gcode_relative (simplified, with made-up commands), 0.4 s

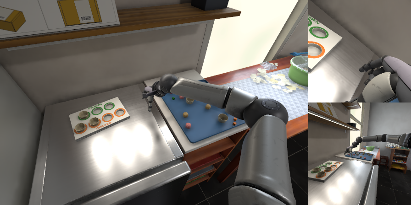R 593 -185 73, 0 26 -97, 100 1 0, 52, tips 12 -5 105, 13 83 106, 5 36 62, -8 34 55. Base. Camera 126 -33 563, 65 -27 -71, -38 -92 0

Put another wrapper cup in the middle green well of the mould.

G91 G1 X-9.5 Y-94.6 Z0.9 A0.2 B-0.1 C-3.3 S51.8
